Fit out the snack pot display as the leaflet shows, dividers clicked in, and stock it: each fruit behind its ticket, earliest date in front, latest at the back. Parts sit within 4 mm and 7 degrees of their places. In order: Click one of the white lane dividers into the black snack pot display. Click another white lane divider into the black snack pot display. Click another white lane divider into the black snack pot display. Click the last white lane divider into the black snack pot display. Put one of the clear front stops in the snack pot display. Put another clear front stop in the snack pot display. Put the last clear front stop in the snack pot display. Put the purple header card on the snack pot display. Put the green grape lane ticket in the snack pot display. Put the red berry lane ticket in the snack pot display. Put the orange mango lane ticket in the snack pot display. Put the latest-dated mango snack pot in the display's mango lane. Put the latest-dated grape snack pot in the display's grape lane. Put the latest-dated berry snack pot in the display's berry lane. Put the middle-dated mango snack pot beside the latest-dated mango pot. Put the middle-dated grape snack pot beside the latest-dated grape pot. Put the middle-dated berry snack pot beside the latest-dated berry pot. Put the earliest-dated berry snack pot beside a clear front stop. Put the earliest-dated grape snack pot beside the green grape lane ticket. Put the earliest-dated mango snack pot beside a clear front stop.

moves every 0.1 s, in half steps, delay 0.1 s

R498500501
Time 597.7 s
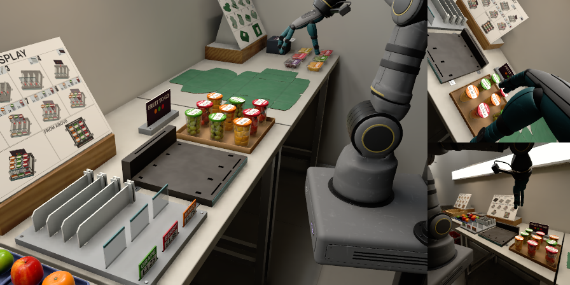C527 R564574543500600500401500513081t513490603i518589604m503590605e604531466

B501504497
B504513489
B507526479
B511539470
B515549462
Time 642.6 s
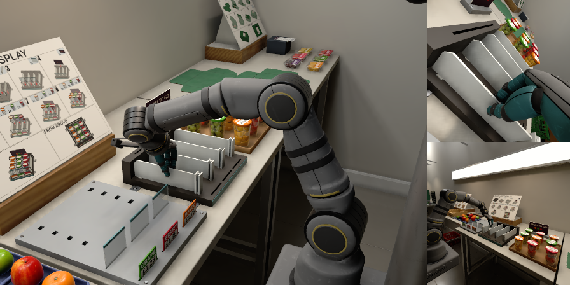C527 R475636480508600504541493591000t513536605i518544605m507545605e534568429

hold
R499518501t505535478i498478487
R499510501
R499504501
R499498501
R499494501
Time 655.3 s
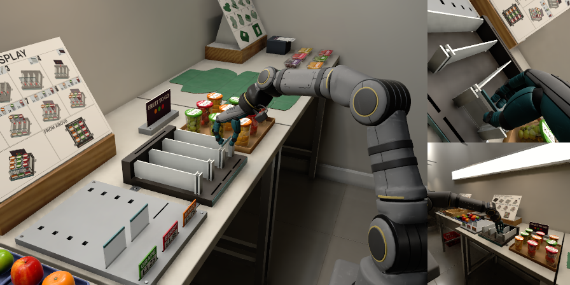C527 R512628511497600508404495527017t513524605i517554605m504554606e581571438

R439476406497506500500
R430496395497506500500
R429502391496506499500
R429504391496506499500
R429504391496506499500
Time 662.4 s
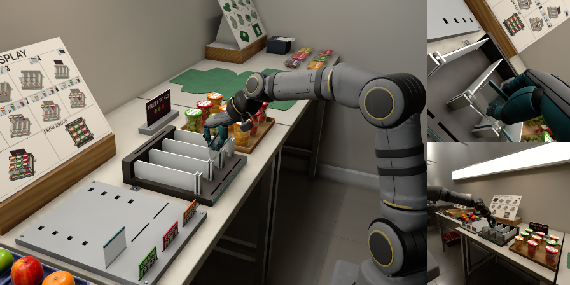C527 R505626495499599512408494538000t514534604i517545605m504544604e579564423

R503552506496500501500
R501552504
R500546503
R499538501
hold
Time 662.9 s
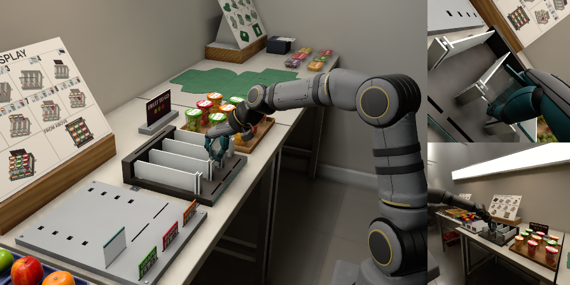C527 R505634496497600509408494538000t513536604i517542605m504542604e579566426

R500518500t500509497i500495498m499499500
hold
hold
hold
R499498501
R499480501
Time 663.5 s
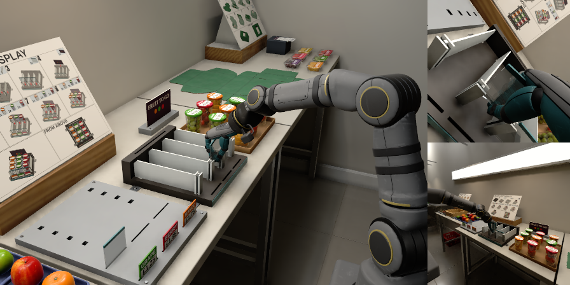C527 R505634496497599510408494538000t513536604i518543605m503542604e579566427

R499462501
R500446500
R500440500
R500442500
R499452499506500497500
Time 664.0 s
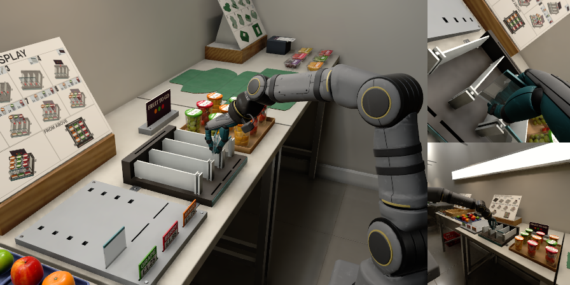C527 R505627496498600509408494538000t513537604i518543605m503542604e579565425

R499462496513500493500
R497476494521500490500
R497488494523500489500m501497499
R499496496517500492500
hold
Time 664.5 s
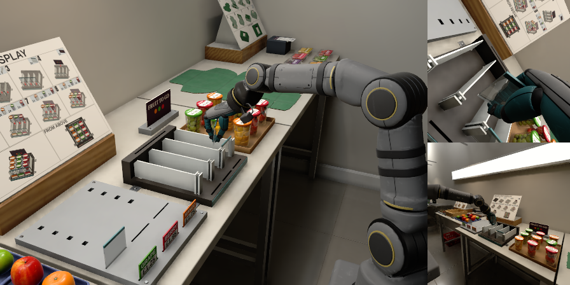C527 R505619496502598519407495537000t513537604i518543605m503542604e580563420

Rm500498499
hold
hold
R500508503496506499500
R500516503492510497500
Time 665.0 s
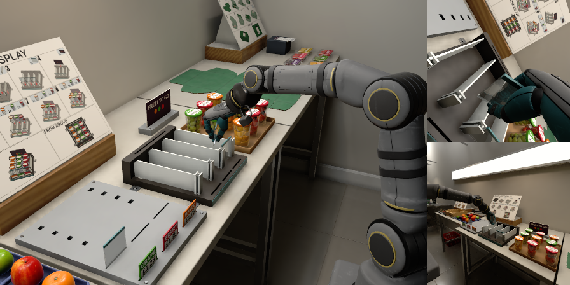C527 R505619495504597523407495537000t513537604i518542605m504542604e580563419

R500524506486514497500
R500528506484516496500t501508497
R499528507483516497500
R500528506484516496500
R500528506483516497500
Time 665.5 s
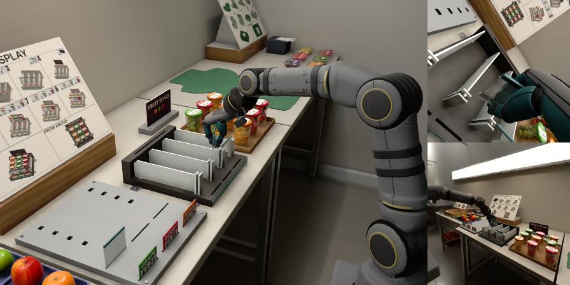C527 R505624496508599513411502546000t513537604i518542605m504542604e577564422

R500528506484516496500
R500526506486516497500
R499524504487514496500
R500522503
R500520500496504499500
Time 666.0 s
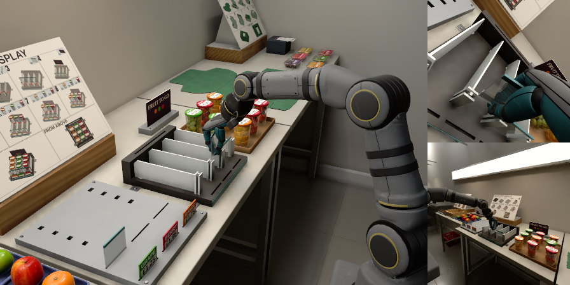C527 R506630496512599500417510555000t513537604i518542605m504542604e574567426

R499516499
R497512497
R497510497
R499510496499500501500
R500512497493500504500
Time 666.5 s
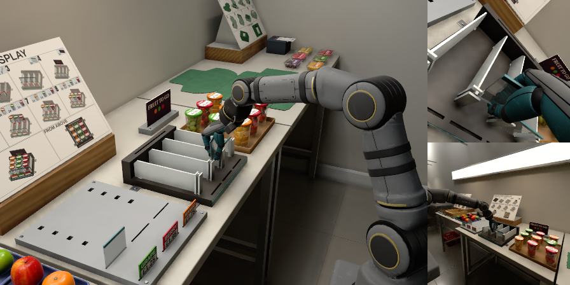C527 R505633496512599498418511557000t513537604i518542605m504542604e574567427

R500516500484500507500
R500522503479500510500t502507497
R501530504476500510500
R501544504480500508500
R501558504t501507497i499495498
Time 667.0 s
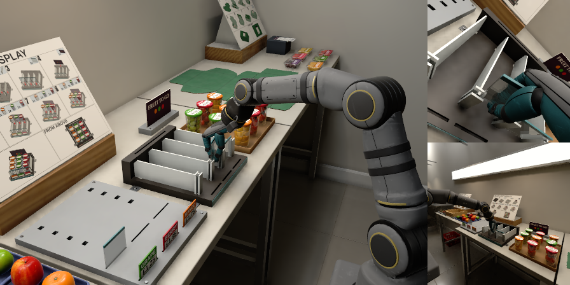C527 R505634495507599490418511555000t513538603i518541604m504542604e574568430

R503572506
R503584506
R496504507499500499500
hold
R497504508
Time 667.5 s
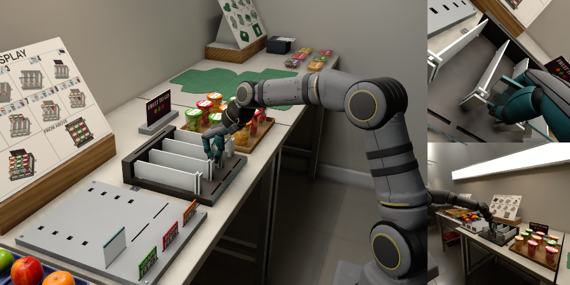C527 R504635495506600493416509554000t511537603i517540604m504542604e574568430

hold
hold
R501506504
R501504504
R501504501i500496499
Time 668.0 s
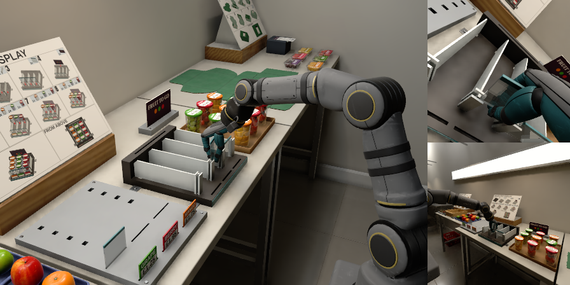C527 R504634495506599491416510554000t511535604i517540604m504541604e574568430

R501502501t502510497i500497499
hold
R500498500t502509497
R500486500
R501476501i500496498
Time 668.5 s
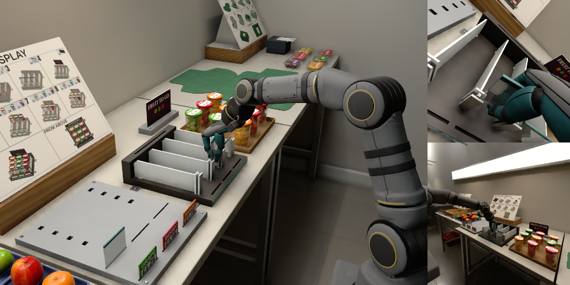C527 R504634495506599490417510554000t512536604i517540604m504541604e575568430

R501470504503502497500
R506476506507504493500
R507486504510504490500t501505498i500497499m500501500
R507492504511504492500m500500501
R504498504509502494500m500499500
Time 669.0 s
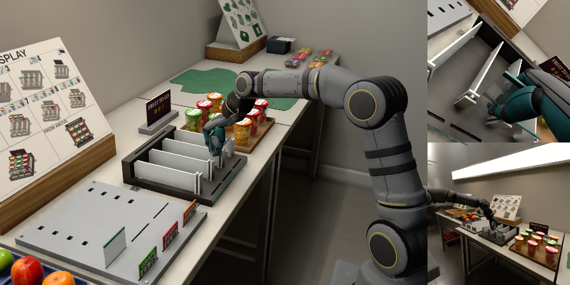C527 R505630496508599493418511556000t512537604i518541605m504542604e575567428

hold
Rm500499499
hold
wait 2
R499500499499498499500
R499504499494492497500
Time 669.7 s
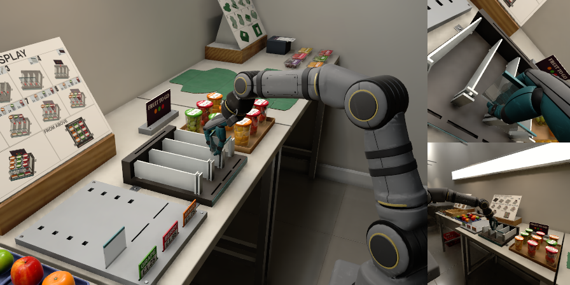C527 R506629496511599496419511557000t512537603i518542605m503542604e574567427

R496510499490486496500
R496512499487482498500
R496512499487482498500
R496512499
R496516499496494499500
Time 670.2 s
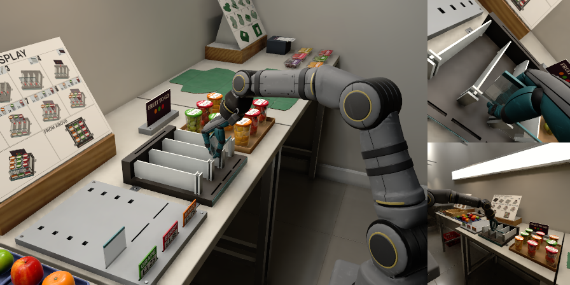C527 R505631496513599490413516547000t512537603i518542605m503542604e573569431

R499514499
R500514497
R499512496
R499510496499500501500
R497512497493500504500
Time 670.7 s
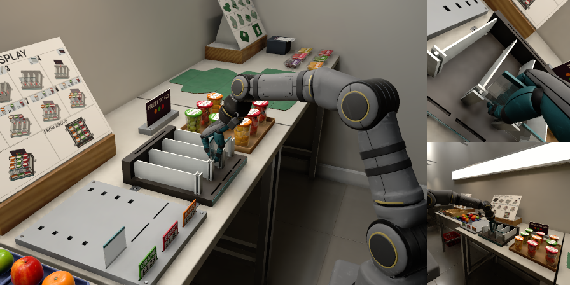C527 R505634495514598490413517546000t512537603i518542605m503542604e573570432

R499514499486500506500
R499520501480500508500
R500524503477500511500
R500532503483500508500t502506498
R500538503t502507498i499496498
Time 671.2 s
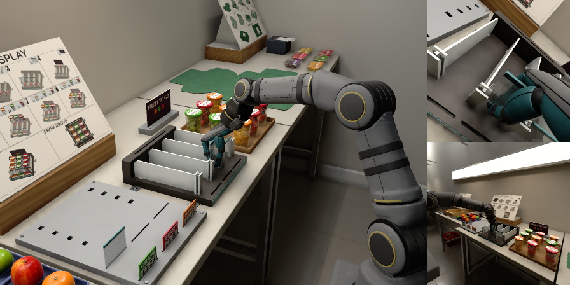C527 R505638495508597478412518544000t512536603i518542605m503542604e573572436

R499542501t502508497i499495498
R499540501t502509497m500498499
R499534501
R500534500
R501534501
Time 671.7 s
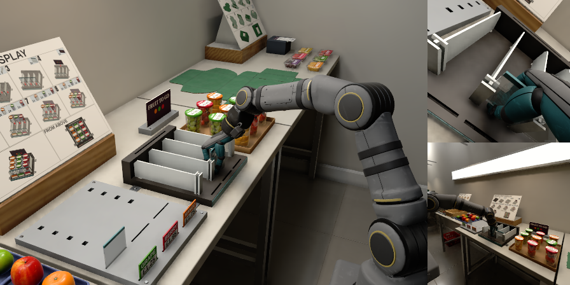C527 R505643495506597477411516544000t512536604i518540604m503540603e573573438

hold
hold
R501516501
R501498501
R501478501
R500458500
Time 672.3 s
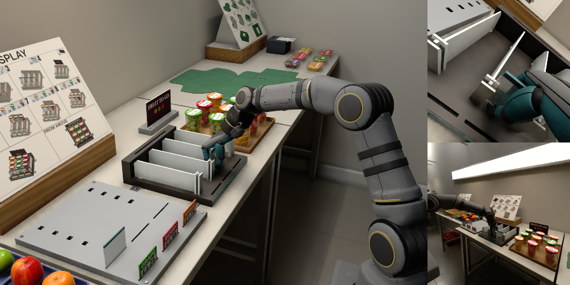C527 R505643494507597476411517543000t512536604i518541604m503540603e573573438

R499442501
R499440501i499495498
R500450503506500497500
R501460501513500493500
R503474503520500489500
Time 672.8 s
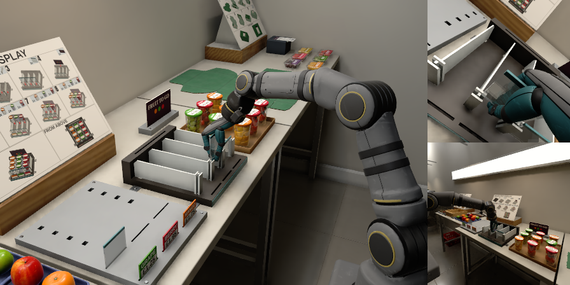C527 R505632495508597478412517544000t512537604i518542605m503541604e574572436

R503486503523500489500
R501494501517500492500
R501498501510500496500
hold
hold
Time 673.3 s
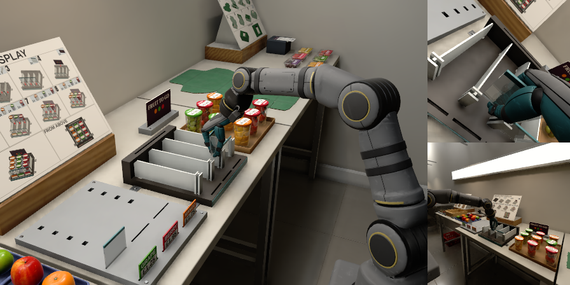C527 R506630495514598489413517546000t512537604i518542605m503541604e573569432

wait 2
R497504500501498499500
R497510500501494499500
R497514500501494499500
R500514500
R500514500
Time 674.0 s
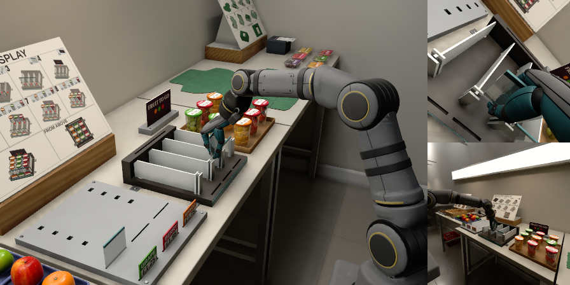C527 R505632496515598491412517544000t512537604i518542605m503541604e573570432

R500514497
R499512496
R499510496
R497510497499500501500
R499512499493500504500
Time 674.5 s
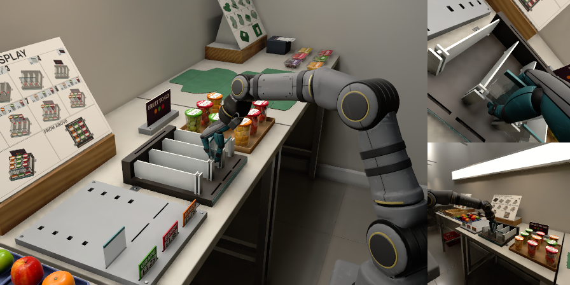C527 R505634495515598491412517543000t512537604i518542605m503541604e573570432

R499514499487500507500
R500514500484500507500
R499514501484500507500
R499514501484500507500
R500514503487500507500
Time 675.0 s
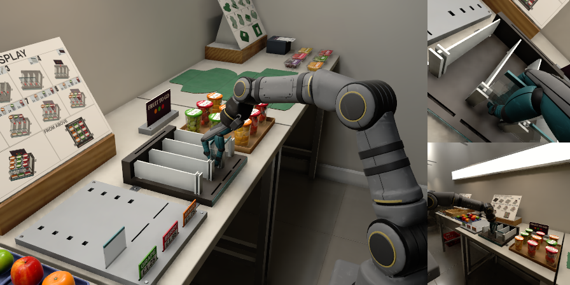C527 R505637495510598481411517542000t512537604i518542605m503541604e573571435

R500516503
R500516503
R500514500
R500514500
R500516500
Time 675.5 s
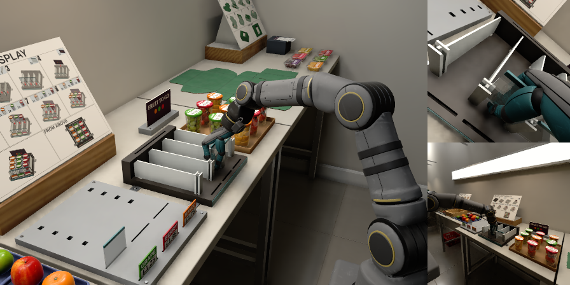C527 R505640494508597477410517541000t512537604i518542605m503541604e574573437

R499512501
hold
hold
Rt502508497
Rt501504499i500497499m500499500
Rt500499500i500501500m500501500
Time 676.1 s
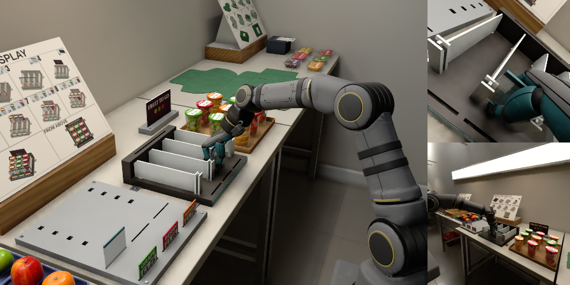C527 R505642494508597477410517541000t512537604i518542605m503541604e573573438

hold
Rt500499500i500502500m500502500
R500498500t500498500i500502500m500503500
Rt500497500i500503500m500504500
Rt501490500i500509500m500509501
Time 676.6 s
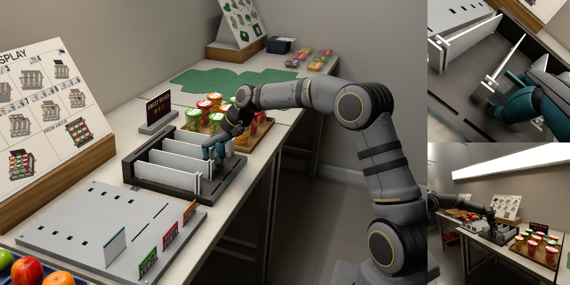C527 R505642494508597477410517541000t511534604i518544605m503544604e573573438

Ri500509500m500509501
hold
hold
hold
hold
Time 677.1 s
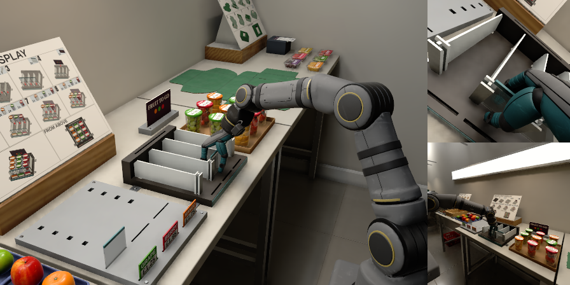C527 R505642494508597477410517541016t512525604i518554605m503553605e573573438

hold
hold
R499466499
R499430499
R494394491
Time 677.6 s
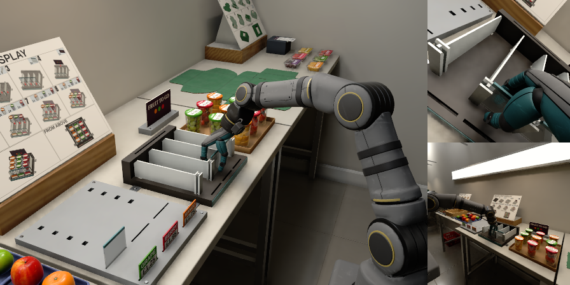C527 R505639494508597477410517541017t512525604i518554605m503554605e573573437

R489386480
R468414447504498501500
R446454413507498501500
R430486389508500503500
R426498382508500503500
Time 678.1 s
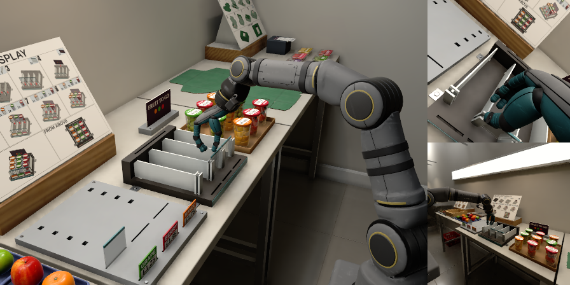C527 R499622484507598480410515541017t512525604i518554605m503554605e574569430

R425502381508500503500
R425504381510498504500
R425504381510498504500
R425504381510498504500
R425502381510500504500
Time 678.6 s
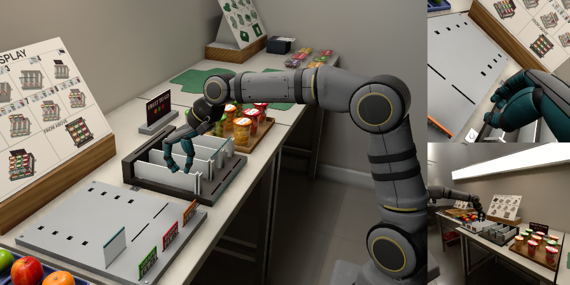C527 R482622459505599487410510542017t512525604i518554605m503554605e573564419

R425504381508500503500
R425504381508500503500
R425504381510500504500
R425508381510500504500
R427510383510500504500
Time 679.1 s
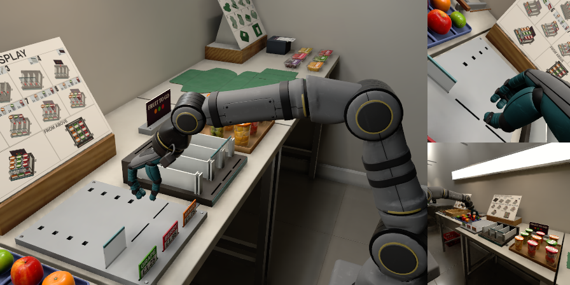C527 R466623433503600495409505542017t512525604i518554605m503554605e567565413

R436512398508500503500
R447510415508498503500
R466508446
hold
hold
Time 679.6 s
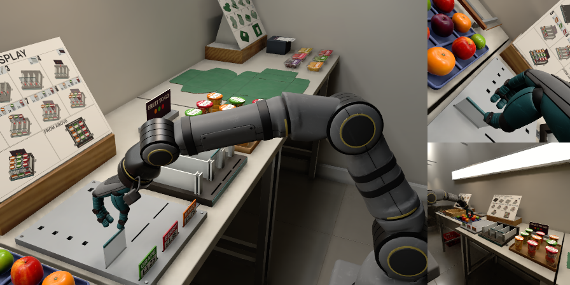C527 R454626414501600500409501541017t512525604i518554605m503554605e557569408

hold
R500498503
hold
R500508503499502501500
R500528506
R500546506
R501556504499500501500
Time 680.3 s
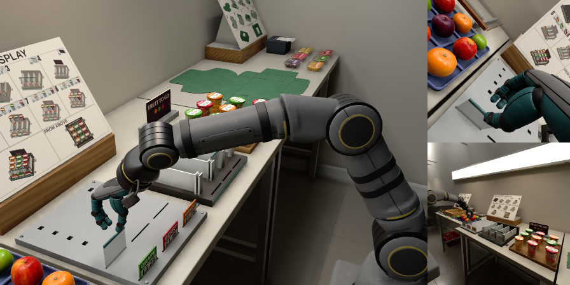C527 R454627414501600500409500542017t512525604i518554605m503554605e556569408

R501558501t500504500i500496500m500495500
R501554501e489506508
R500542503i500495500m500495500
R500524503t500503500i500495500m500495500
Rt500503500i500495500m500495500
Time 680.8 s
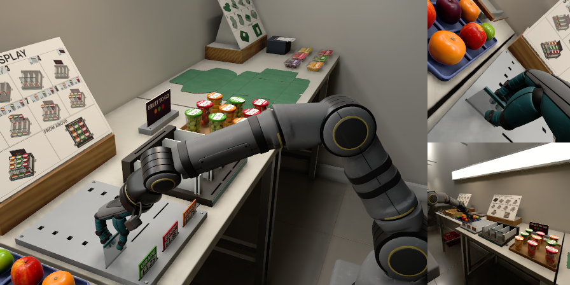C527 R454639414500600500409500542009t513528604i518550605m503549605e554570409

Ri500495500m500495500
Rt500503501i500495500m500496500
R500498500t500503501
R500482500t500502499i500498499m500499499
R500452500t501506497i499496498m501498498
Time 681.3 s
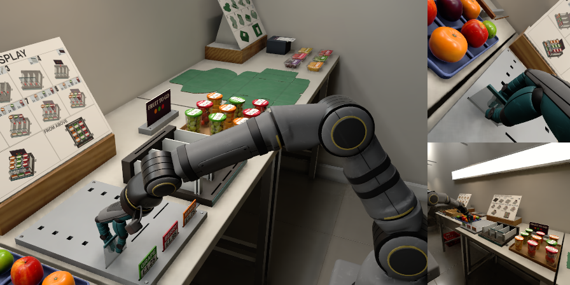C527 R454640415500600500409500542001t513530605i518544606m503544606e554571409

R504418507t501510496i499494497m501497498
R510392516t501510496
R525394537503500500500t501510497m500496499
R543416564506500500500
R560446587508500500500m500496498
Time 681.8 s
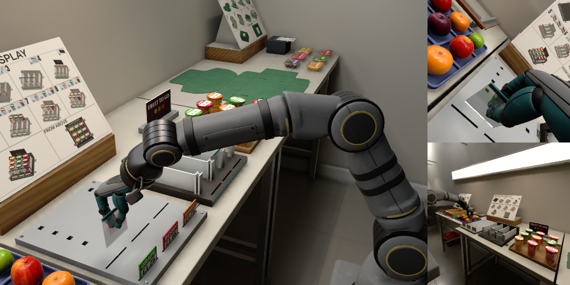C527 R455624417500600500409500542000t513532604i517543605m504543605e559568410

R570472602508500500500
R574488607508500500500
R575496611508500500500
R575498611510500501500
R575498611510500501500
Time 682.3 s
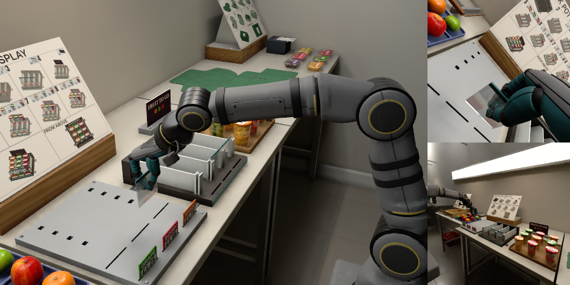C527 R470617438499600506409497542000t513532604i517543605m504543605e571563410

R577498610510500501500
R575498611508500500500
R575502611508500500500
R574508609508500500500
R570510602508500500500
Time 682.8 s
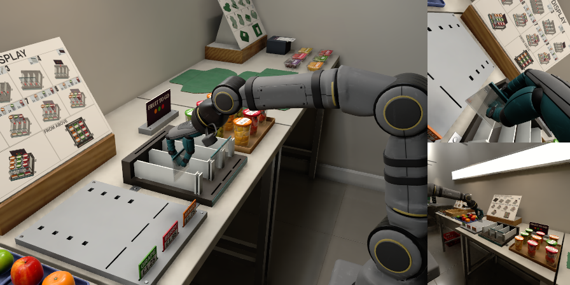C527 R486617462498599513409493541000t513532604i517543605m504543605e579561409

R562512588508500500500
R543510564
R524506536
hold
hold
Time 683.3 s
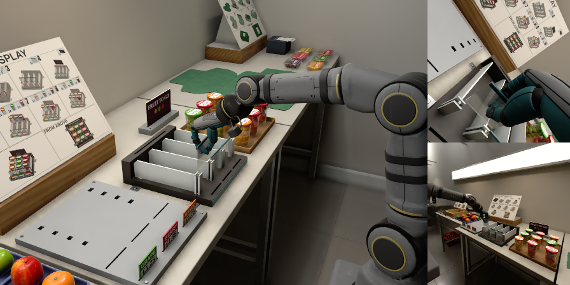C527 R497619479497598518409490540000t513532604i517543605m504543605e581561411

hold
hold
R499504501500496497500
R496510501500492494500
R494514503499490493500
R496514501
